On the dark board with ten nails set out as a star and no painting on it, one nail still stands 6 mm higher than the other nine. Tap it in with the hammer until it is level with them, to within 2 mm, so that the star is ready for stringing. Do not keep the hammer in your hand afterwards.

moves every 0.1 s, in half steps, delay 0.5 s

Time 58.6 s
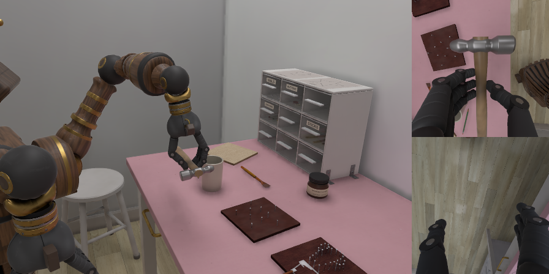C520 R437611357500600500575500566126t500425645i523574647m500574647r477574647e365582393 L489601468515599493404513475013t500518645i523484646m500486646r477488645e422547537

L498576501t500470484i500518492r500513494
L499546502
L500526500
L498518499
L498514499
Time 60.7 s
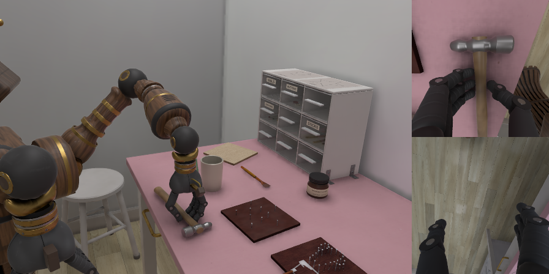C520 R437611357500600500575500566126t500425645i523574647m500574647r477574647e365582393 L486640465500600500411500455023t500522645i523479647m500482646r477483645e439557533

hold
hold
hold
L500498500
L500492500
L498480501499500498500
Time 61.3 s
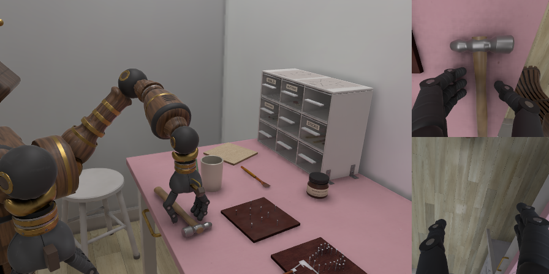C520 R437611357500600500575500566126t500425645i523574647m500574647r477574647e365582393 L486640465500600500411500455051t500536645i523466647m500467646r477466646e439557533

L495464503496500491500
L486442504494500484500
L475424507492500477500
L468418511491500474500
L464420515491500474500
L467432513492500479500
L474448511492500483500
L483466508495500490500
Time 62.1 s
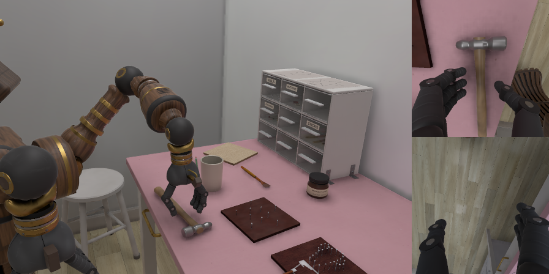C520 R437611357500600500575500566126t500425645i523574647m500574647r477574647e365582393 L485632465507600497411505455051t500536645i523466647m500467646r477466646e434555537

L490480505497500495500
L495490503499500498500
hold
hold
hold
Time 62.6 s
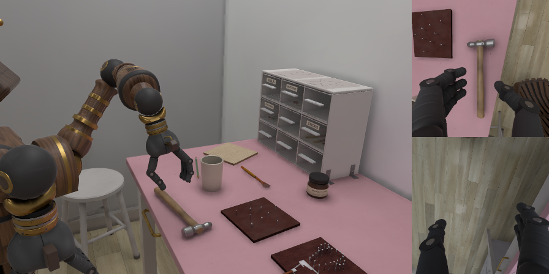C520 R437611358500600500575500566126t500425645i523574647m500574647r477574647e365582393 L476612468529595489414521454051t500536645i523466647m500467646r477466646e419552550

hold
hold
hold
hold
hold
